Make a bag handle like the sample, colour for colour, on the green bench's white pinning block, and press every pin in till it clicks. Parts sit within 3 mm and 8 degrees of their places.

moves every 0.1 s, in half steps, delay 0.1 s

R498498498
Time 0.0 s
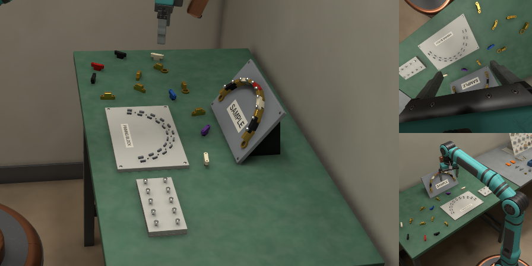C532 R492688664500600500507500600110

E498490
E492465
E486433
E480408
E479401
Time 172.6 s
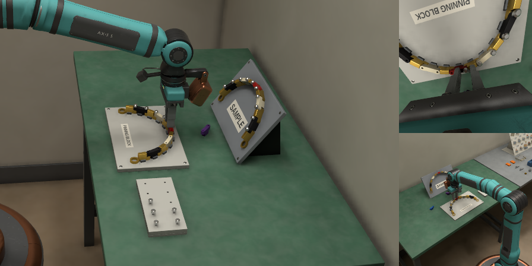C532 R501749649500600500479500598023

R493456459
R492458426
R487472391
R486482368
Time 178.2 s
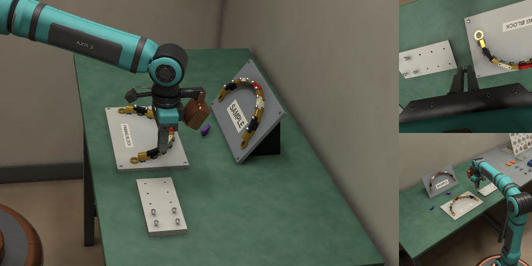C532 R497737602500600499479501598010

R516500649
R517502645
R517506637
R512518605
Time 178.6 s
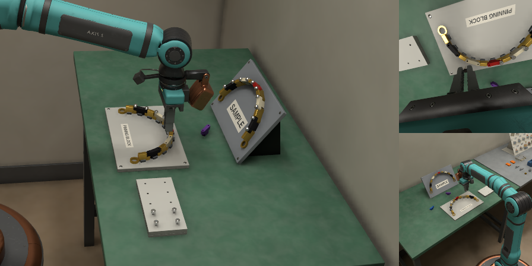C532 R500737626500600499479501598010

R507530571
R502530535
R501524515
R499512504
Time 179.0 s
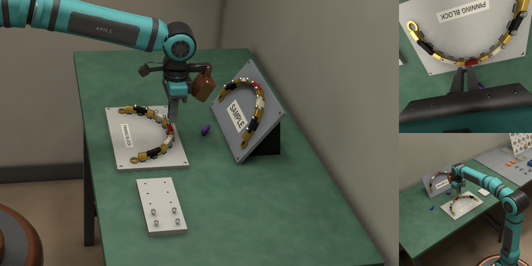C532 R502742640500600500479500598010

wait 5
R498498498
hold
hold
R498496498
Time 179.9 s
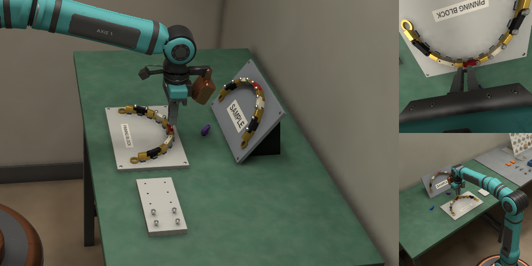C532 R502743641500600500479500598010

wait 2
R498502498
R498508498
R498512500
R498514500
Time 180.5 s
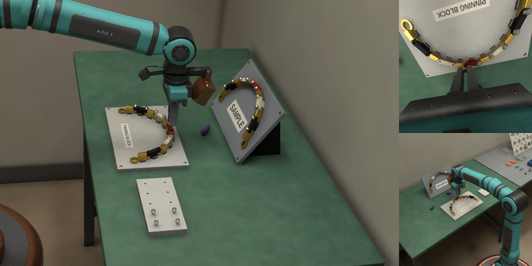C532 R502744640500600500479500598010

R498516500
R498518500
hold
hold
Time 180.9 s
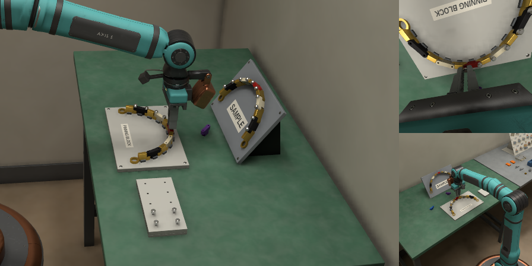C532 R502747640500600500479500598010

hold
hold
R498500500500500498510
R498500500500500498507
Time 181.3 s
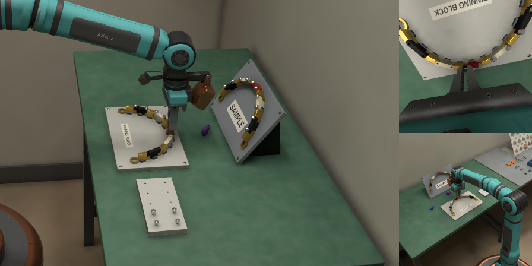C532 R502747640500600500479500598020

hold
hold
R498496500
R498488500
R498480500
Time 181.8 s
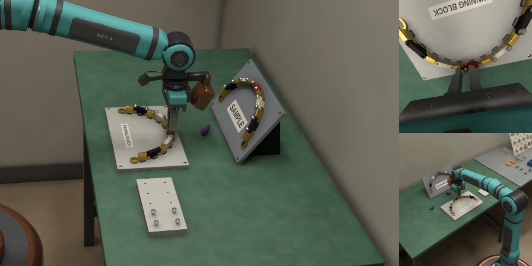C532 R502747640500600500479500598017

R498480500
R498486500
hold
R498496500
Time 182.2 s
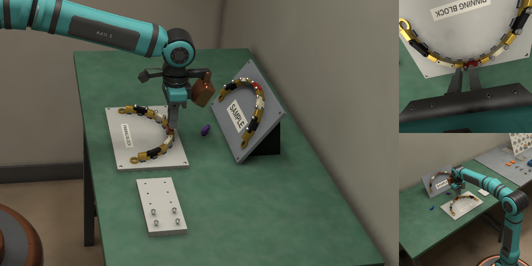C532 R502745640501600500479500598017

R498496500500500500483
hold
R498498500
hold
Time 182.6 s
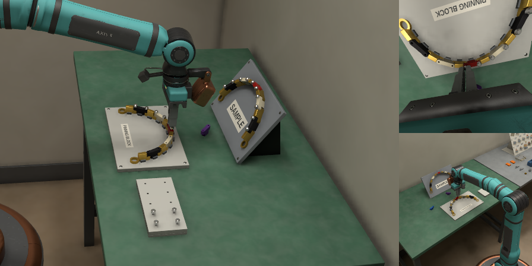C532 R502744640500600500479500598000

R498500500
R498508500
R498516500
R498522500
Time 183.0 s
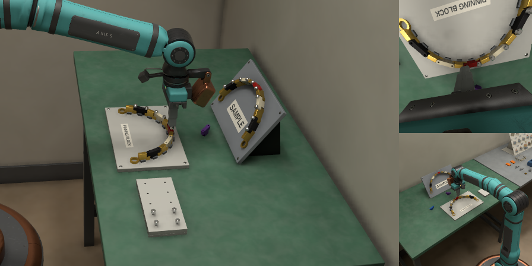C532 R502746641500600500479500598000

R498522500
R498522498
R500520498
hold
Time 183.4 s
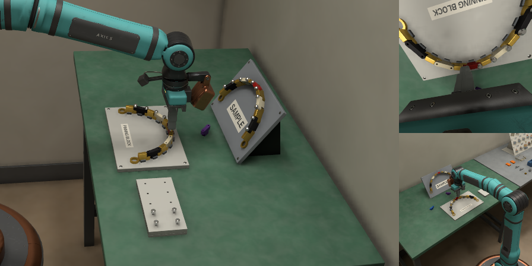C532 R502747641501600500479500598000

hold
R498504498
R498498498500500500517
R498496498
R498496500
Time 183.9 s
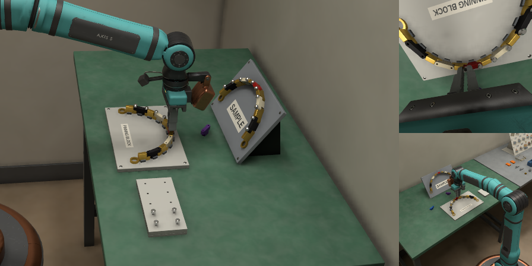C532 R503748640500600500479500598017

hold
hold
R498502500
R498508500
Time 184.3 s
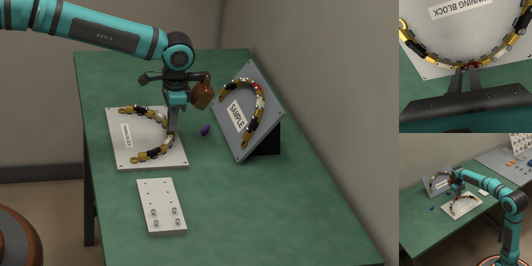C532 R502747640500600500479500598017

R498508500
hold
R498500500
R498500500500500500483
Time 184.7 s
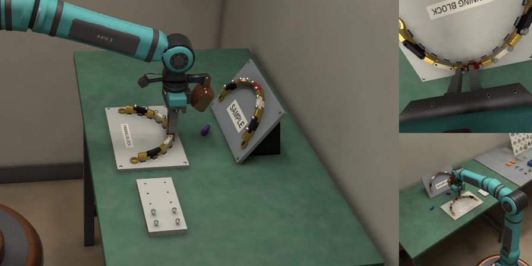C532 R502749640501600500479500598017

hold
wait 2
R498498500
R498492500
R498486500
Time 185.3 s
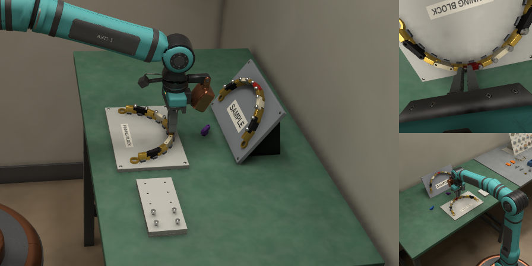C532 R502749640500600500479500598010

R498488500
R498492500
R498498498
hold
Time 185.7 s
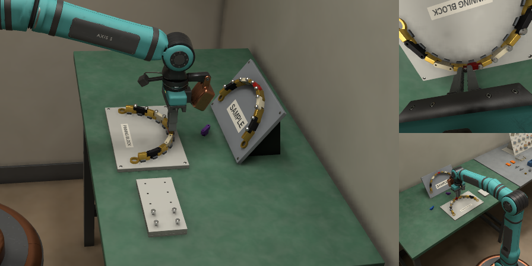C532 R502748641500600500479500598010

hold
R498496500
hold
hold
R498502500
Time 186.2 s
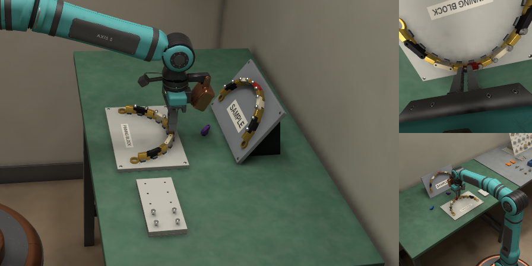C532 R502748640500600500479500598010

R498506500
hold
R498502500500500500513
hold
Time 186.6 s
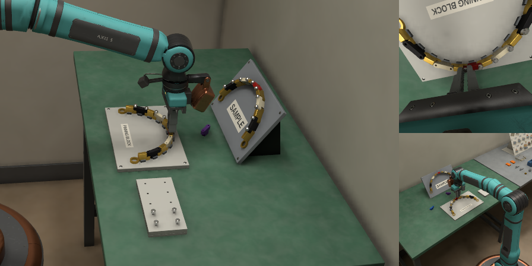C532 R502749640500600500479500598010

hold
hold
R498494498
R499480496
R499464487
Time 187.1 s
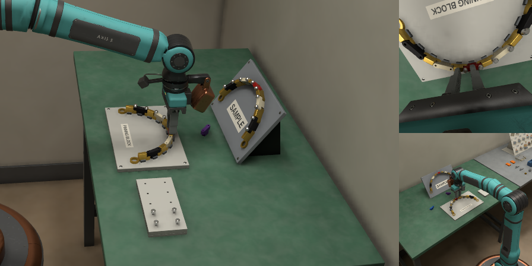C532 R502749640500600500479500598023

R500456461
R501460429
R503472392
R504482370
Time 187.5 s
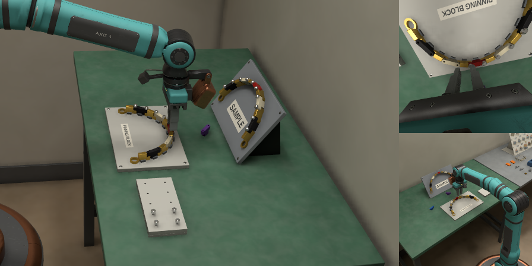C532 R503743633500600500479500598023

R505490358
R506494352
R507498350
R507498350
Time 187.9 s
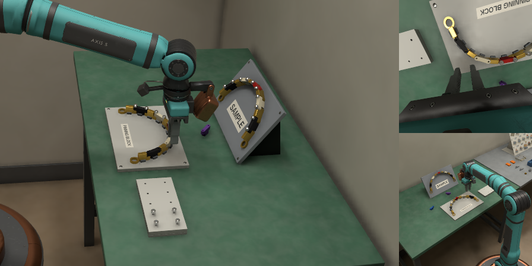C532 R504741614500600501479499598023

R507498350
R504498351
R505498349
R506500352
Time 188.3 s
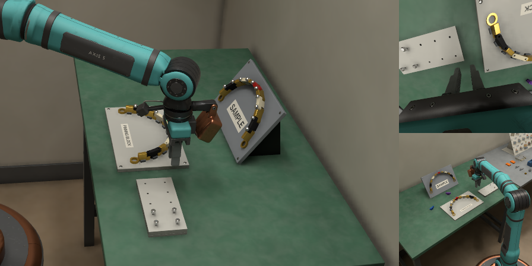C532 R505741586500600501479499598023

R506504354
R506510362
R503522392
R501532429
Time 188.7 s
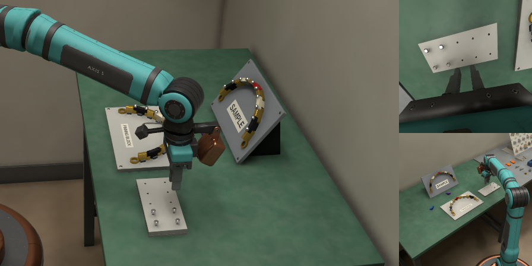C532 R506742565501600501479499598023

R500532465
R501524486
hold
hold
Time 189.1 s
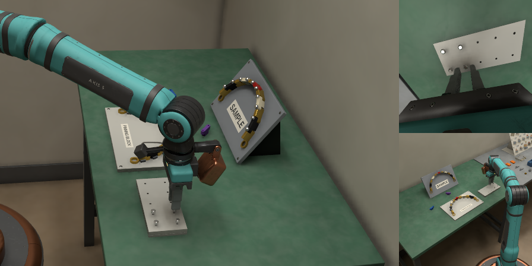C532 R507747556500600501479499598023

R498500502
hold
hold
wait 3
R499496504
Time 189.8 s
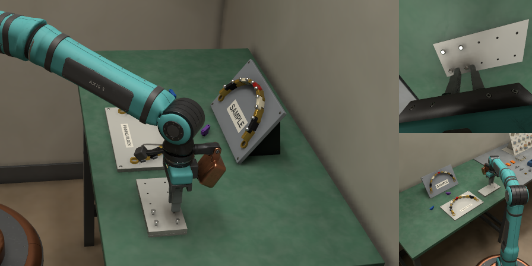C532 R507748556500600500479500598023

R499496506
hold
hold
hold
hold
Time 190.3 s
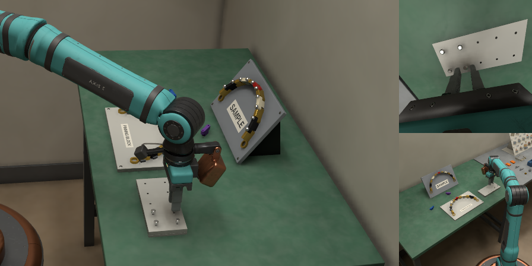C532 R507748556500600500479500598023

R500506502
R500514502
R500516502
R498514502
hold
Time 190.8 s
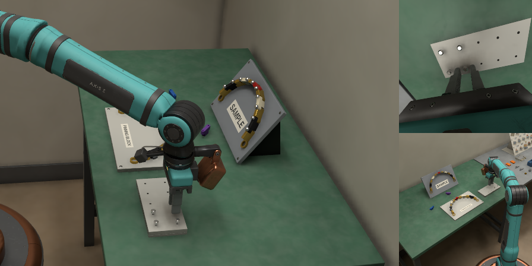C532 R507750556500600500479500598023

R498502502
hold
R500498502500500500477
hold
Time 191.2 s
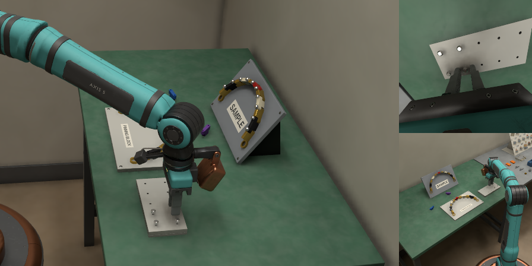C532 R507751556500600500479500598013

hold
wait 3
R498484502
R497468503
R497444514
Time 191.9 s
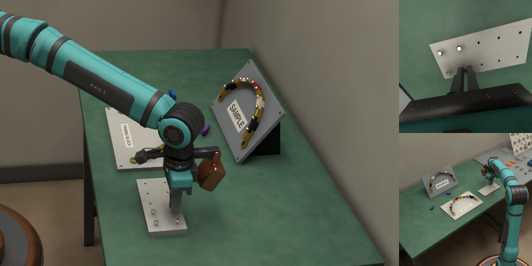C532 R507750556500600500479500598010

R495428530
R494432566
R492444603
R489466631
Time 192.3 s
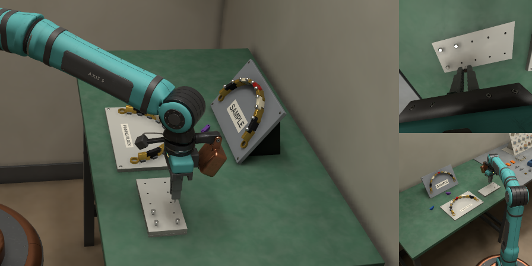C532 R507741560501600500479500598010

R489480643
R488490645
R488496647
R488498647
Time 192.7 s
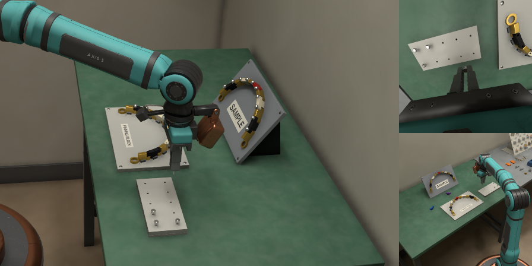C532 R505737582500600500479501598010

R488498647
R488498647
R488498647
R489502643
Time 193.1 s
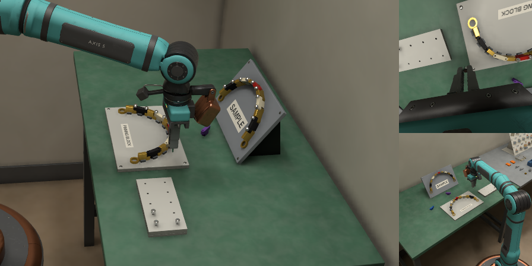C532 R503737609500600499479501598010

R490506635
R492520603
R493530568
R497530534
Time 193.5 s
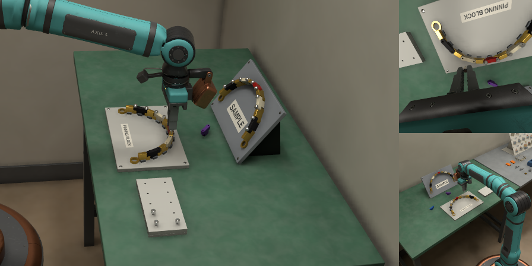C532 R502738628500600499479501598010

R497522514
R499512504500500500500
hold
hold
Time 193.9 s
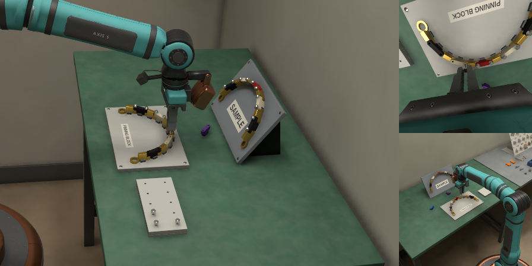C532 R502742632500600500479500598010

R498498500
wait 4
R498498498
hold
hold
hold
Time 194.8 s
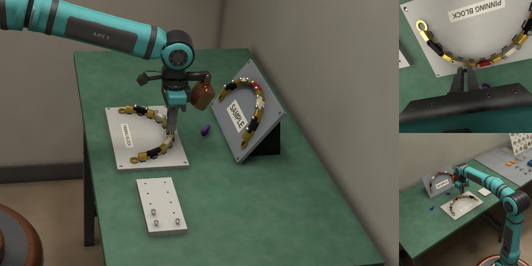C532 R502743632500600500479500598010

R498502500
R498508498
R498512498
R498514500
R498516500
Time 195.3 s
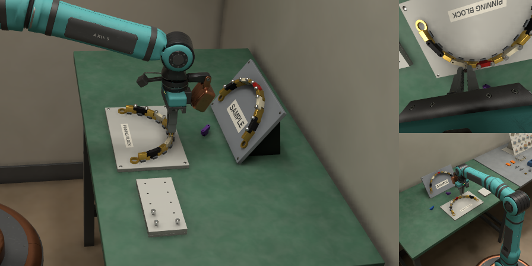C532 R502744632500600500479500598010

R498516500
R498512500
hold
R498504500
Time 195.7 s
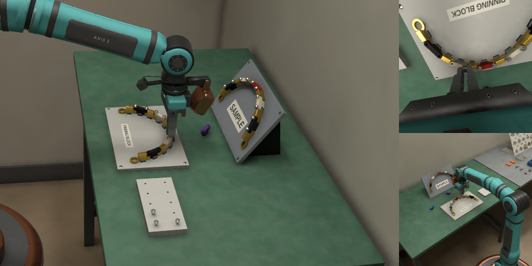C532 R502746632500600500479500598010

hold
hold
R498500500500500500510
R498500500500500500508
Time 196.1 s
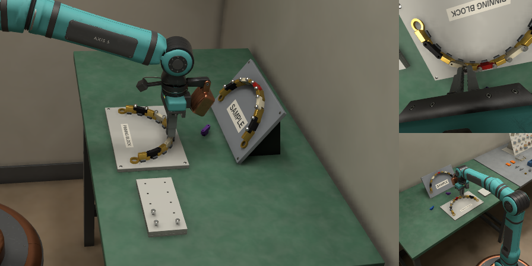C532 R502747632500600500479500598015

hold
hold
R498496500
R498488500
R498482500
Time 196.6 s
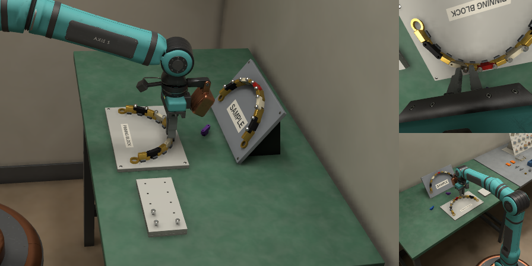C532 R502747632500600500479500598018

R498482500
hold
hold
hold
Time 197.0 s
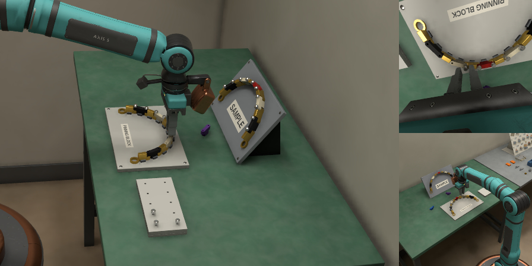C532 R502745632500600500479500598018

R498496500500500500482
hold
hold
R498498500
